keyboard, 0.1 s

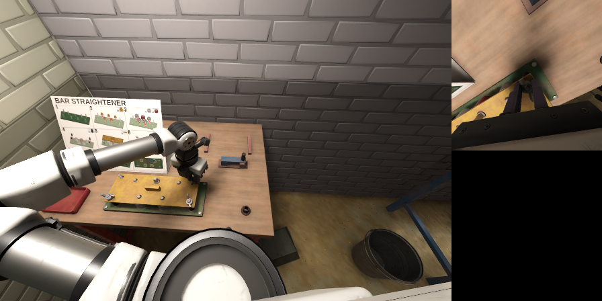R -120 549 331, 0 100 0, 92 0 -40, 21. Base. Camera 628, 0 76 65, 100 0 0

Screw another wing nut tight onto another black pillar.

> e12 x21
